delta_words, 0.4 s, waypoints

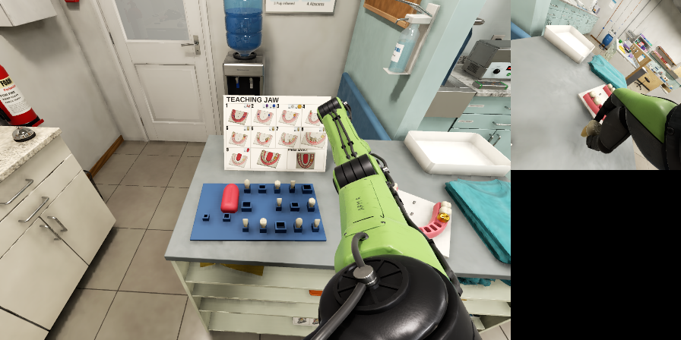R 329 531 608, -1 99 -10, 99 0 -16, 14, tips 15 27 124, 15 69 125, 7 44 69, -10 41 61. Base. Head -42 42. Camera 661, 0 67 74, 100 0 0

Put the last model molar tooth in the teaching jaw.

R right 0 tipaway 0 close 14t500504500i500496500m500500500r500500501 B500500421
